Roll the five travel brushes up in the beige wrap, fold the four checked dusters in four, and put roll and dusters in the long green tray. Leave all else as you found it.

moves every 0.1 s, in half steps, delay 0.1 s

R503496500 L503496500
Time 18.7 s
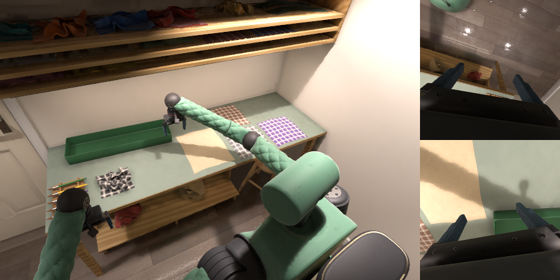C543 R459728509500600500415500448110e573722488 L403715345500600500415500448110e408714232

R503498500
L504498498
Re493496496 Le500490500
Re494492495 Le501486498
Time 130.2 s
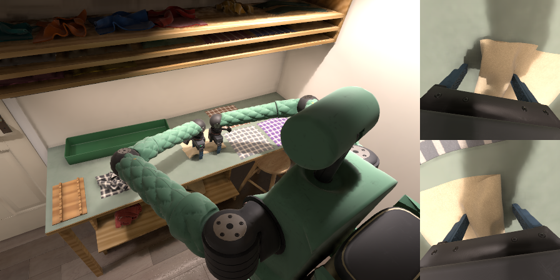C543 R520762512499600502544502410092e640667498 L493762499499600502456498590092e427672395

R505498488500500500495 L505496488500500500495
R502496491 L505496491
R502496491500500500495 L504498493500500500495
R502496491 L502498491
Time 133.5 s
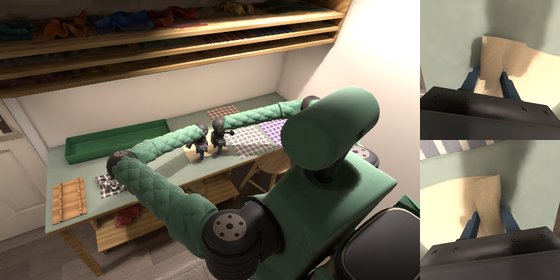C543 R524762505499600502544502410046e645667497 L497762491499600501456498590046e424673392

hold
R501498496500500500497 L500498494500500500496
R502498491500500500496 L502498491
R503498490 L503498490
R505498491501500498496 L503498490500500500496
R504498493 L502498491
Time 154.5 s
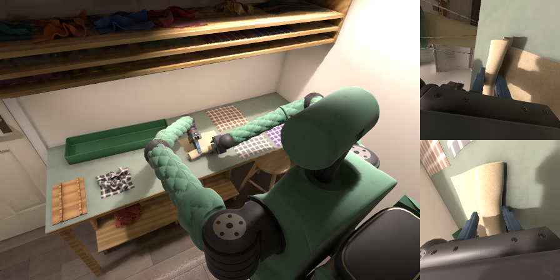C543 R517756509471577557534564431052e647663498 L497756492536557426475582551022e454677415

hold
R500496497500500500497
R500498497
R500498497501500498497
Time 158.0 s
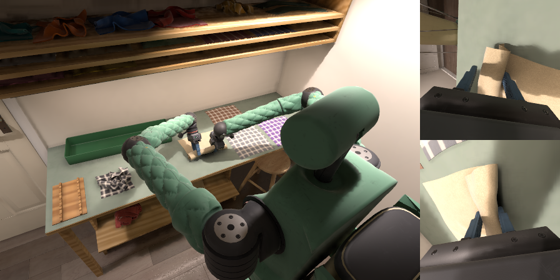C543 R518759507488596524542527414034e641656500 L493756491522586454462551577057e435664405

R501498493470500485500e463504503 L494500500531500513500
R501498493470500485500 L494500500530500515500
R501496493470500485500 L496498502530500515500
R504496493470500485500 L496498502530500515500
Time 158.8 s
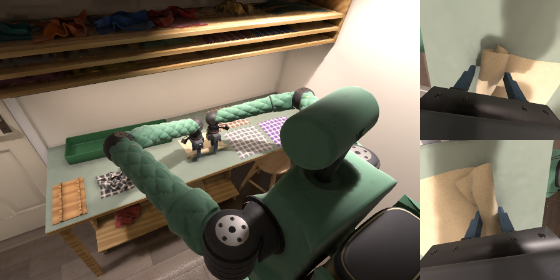C543 R519759505510597479543477413034e631658500 L491757493501600498456503590063e424653397

R501492493470500485500 L499496502530500515500
R501492493470500485500 L499496502530500515500
R501492493470500485500e444528494 L500494503530500515500
R502492494470500485500e443526493 L503496503530500515497
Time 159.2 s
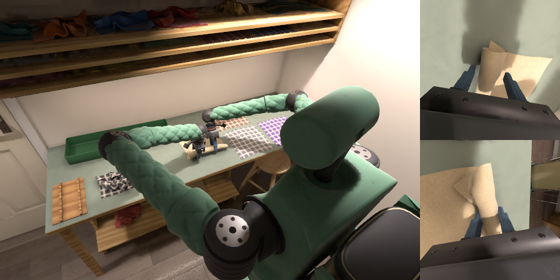C543 R520758504521588458539453421034e623662500 L491757494490597520457478588063e422649395

R502492494470500485500 L505496504528500513500
R502492494470500485500 L509494505528500513500
R502492494470500485500 L510496506528500513500
R501490496472500484500 L509494508528500513500e512522510
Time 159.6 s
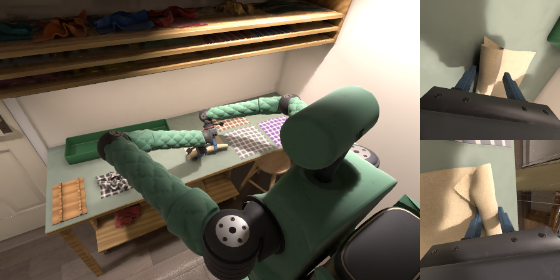C543 R520757503530573439533432435034e615666499 L492756495480589541461455580060e421650395

R500492494473500485500 L509494505525500514500e511520509
R500494494484500491500 L504494501515500507500e509516508
hold
L500496497
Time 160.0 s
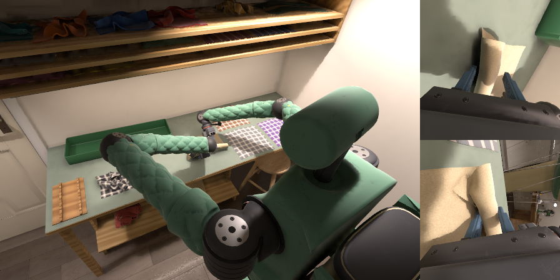C543 R520756503536558426525418448034e608672497 L494756497473579555465439571060e423653396

hold
R501496498
hold
hold
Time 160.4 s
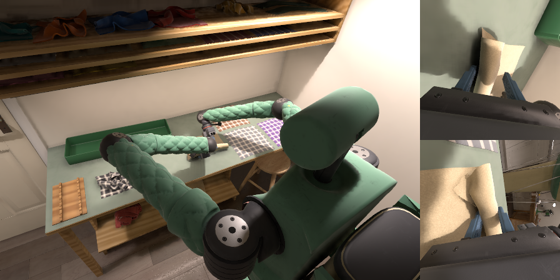C543 R520756503536557426525418449034e608672497 L494756497473579555465439571060e423652396

L500498497
R501496498 L500498497
hold
hold
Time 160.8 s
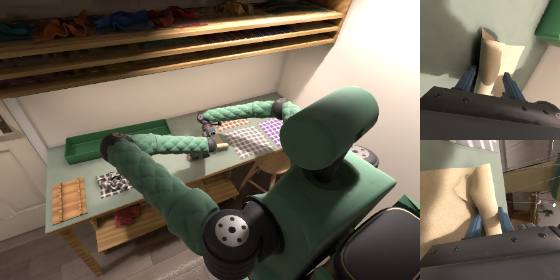C543 R521756503536557426525418449034e608672497 L494756497473579555465439571060e423653396

hold
hold
hold
hold
hold
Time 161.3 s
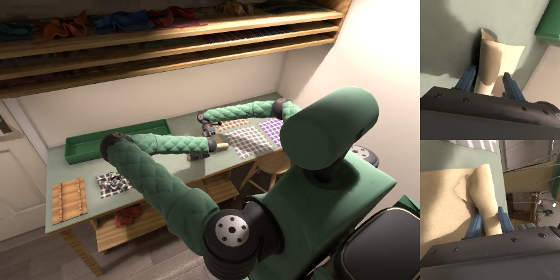C543 R521756503536557426525418448034e608672497 L494756497473579555465439571060e423653396

hold
hold
hold
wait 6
L501500498500500500497
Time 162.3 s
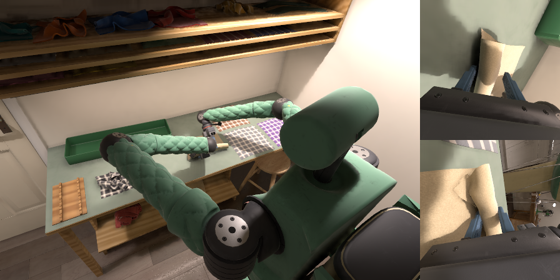C543 R521756503536557426525418448034e608672497 L494756497473579555465439571060e423653396

L503500500
L503502500
L503502500498500499497
L503502500
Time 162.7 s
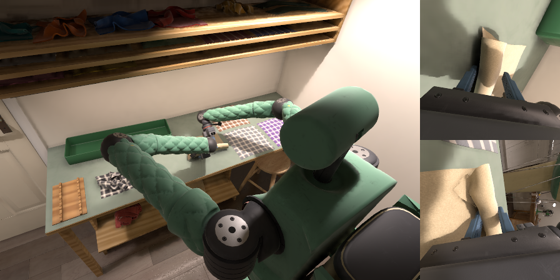C543 R521756503536557426525418448034e608672497 L495757497473579555465439571054e423653396

L503500500500500500497
R500498497 L503502500500500500500
L500500500498500499497
L500502500
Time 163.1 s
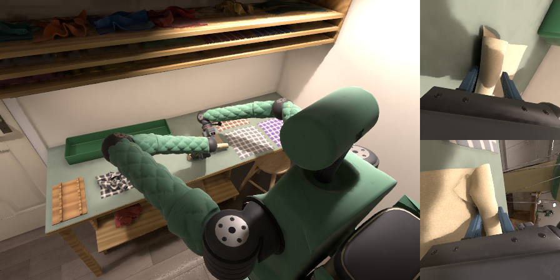C543 R521756503536557426525418448034e608672497 L495757497473580554465440572051e424653396

L499500502500500500497
hold
L498498499500500500497
hold
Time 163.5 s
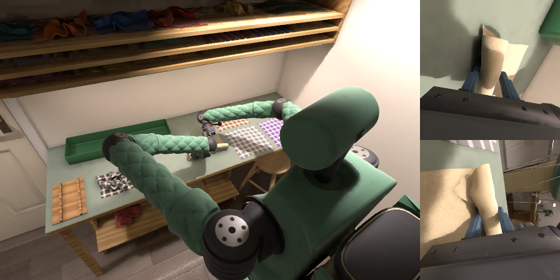C543 R521756503536557426525418448034e608672497 L495758498474581553465441572042e424654397

L498498499500500500497
L500498497
L500498497500500500497
hold
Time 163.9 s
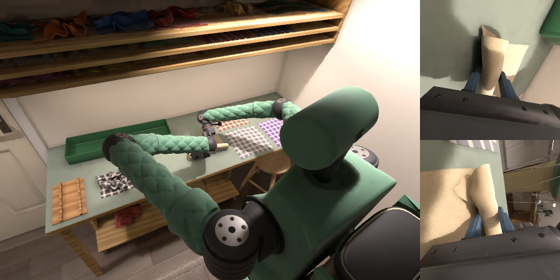C543 R521756503536557426525418448034e608672497 L495758498474581553465441573036e424654397

L500496497501500498497
hold
L500496497500500500497
hold
